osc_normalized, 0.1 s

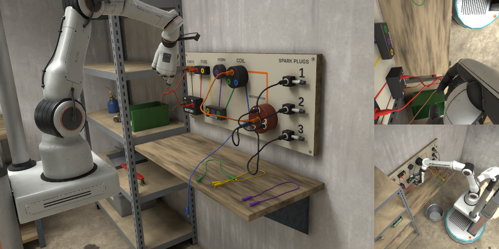R 662 366 1144, 49 79 -37, -44 -14 -89, 16, tips 24 40 155, 24 93 157, 9 62 105, -14 57 94, -30 55 85. Base. Camera -118 -1049 1315, 49 83 -26, 85 -52 -7

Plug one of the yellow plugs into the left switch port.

[-0.101, -0.006, -0.004, 0.023, 0.074, -0.090, 0.77, 0.000, 0.000, 0.000, 0.000, 0.000, 0.000, 0.000, 0.000, 0.000, 0.000, 0.000, 0.000, 0.000, 0.000, 0.000, 0.000, 0.000, 0.000]
